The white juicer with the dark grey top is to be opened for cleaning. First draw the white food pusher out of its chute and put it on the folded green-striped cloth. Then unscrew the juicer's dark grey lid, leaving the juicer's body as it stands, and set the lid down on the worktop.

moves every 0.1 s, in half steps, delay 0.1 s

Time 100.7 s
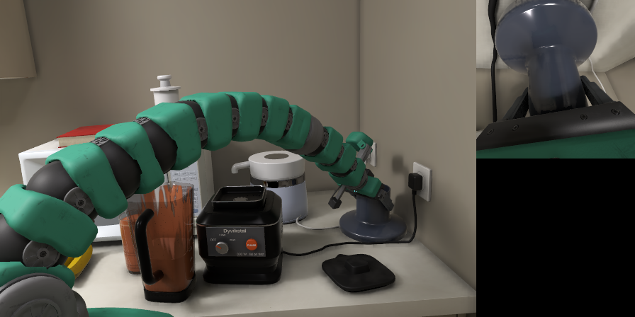C513 R591595509554568550436494577091e517522439

R498498486
R498498488
R500496487
R500496487
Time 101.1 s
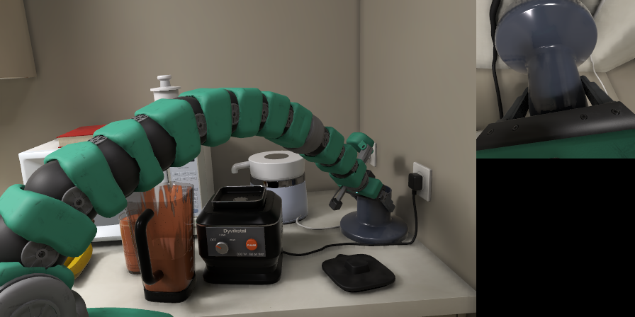C513 R590596506554568550436494577091e517521437

R500496487
R501498489500500500500
R500498492498500501500
R500500494496500499500
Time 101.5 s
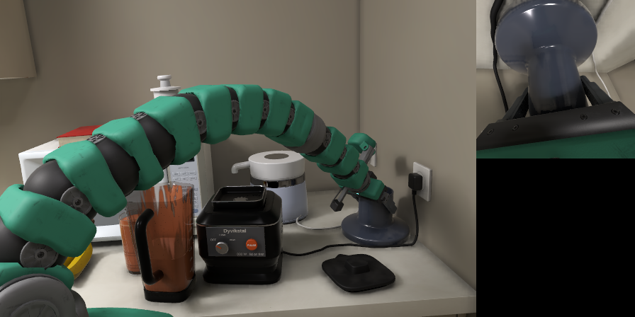C513 R591596504554569549436495577091e518520436

R499502496496500499500
R499502498496500499500
R500502500496500499500
R501502502
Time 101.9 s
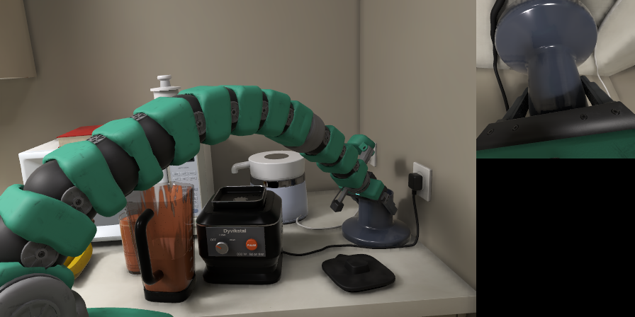C513 R591597503554571546436499577091e517520437

R501502502498500499500
hold
hold
R499500498
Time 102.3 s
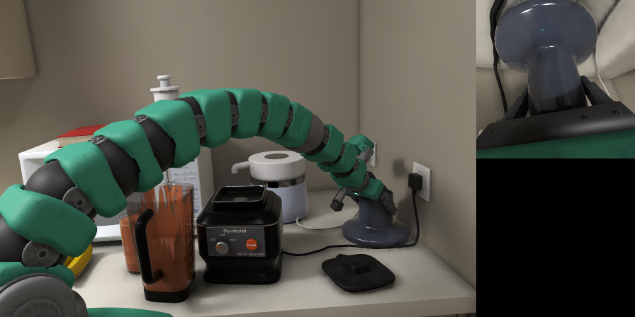C513 R591597504554572545436500577091e517521438

hold
hold
R499496498500500500500
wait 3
R500498500500500500519
hold
hold
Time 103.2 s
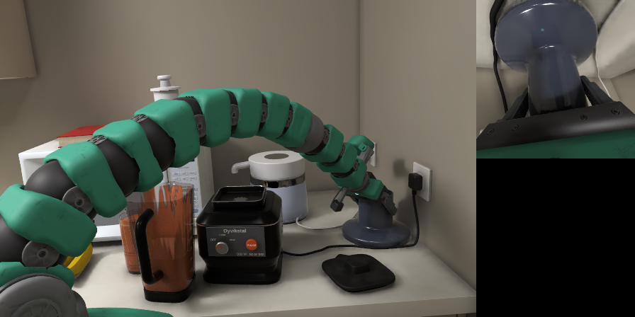C513 R591597504554571545436500577091e517521438

hold
R496492495
R483480486
R473466479
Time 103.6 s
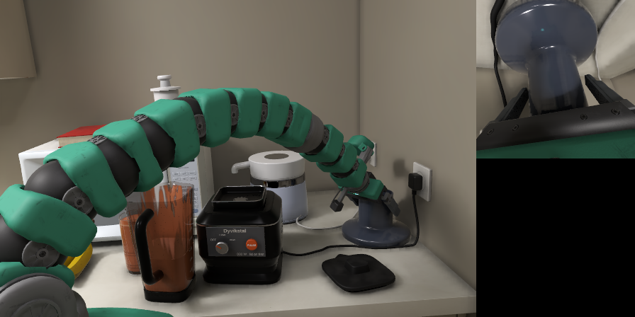C513 R590597503554572545436500577110e517520438

R470452478
R467452473
R467440473
R463434469
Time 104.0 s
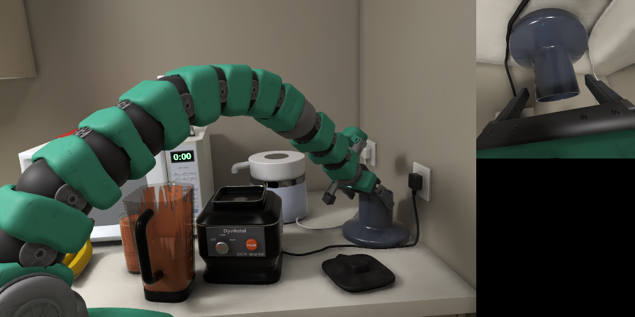C513 R584589498554571545436500577110e513508433

R466424471
R467430473
R475440478
R481462485
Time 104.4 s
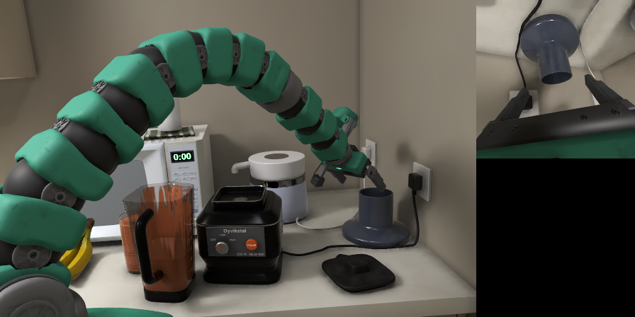C513 R576573491555571545436500577110e504491426

R492478494
hold
R500498500
hold
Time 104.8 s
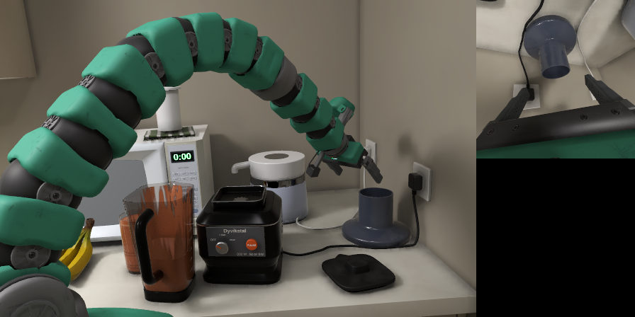C513 R574569490554571545436500577110e503489425

R499496498
hold
hold
hold
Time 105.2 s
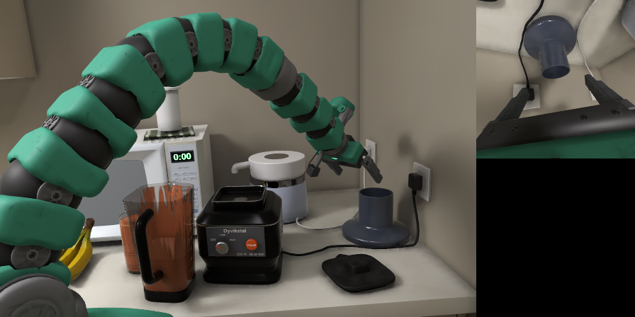C513 R574569490554571545436500577110e503489425

hold
hold
hold
hold
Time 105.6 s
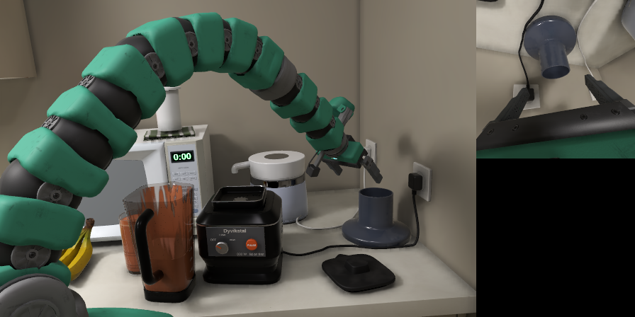C513 R574569490554571545436500577110e503489425

hold
hold
hold
hold
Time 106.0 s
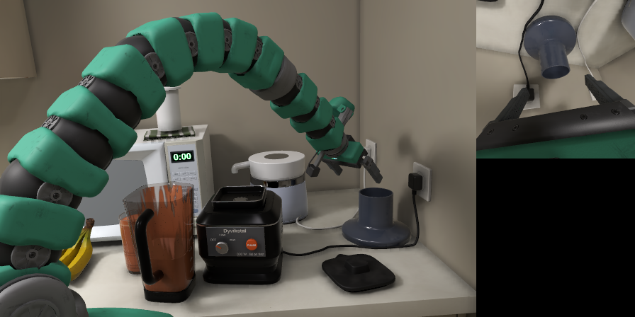C513 R574569490554571545436500577110e503489425

done
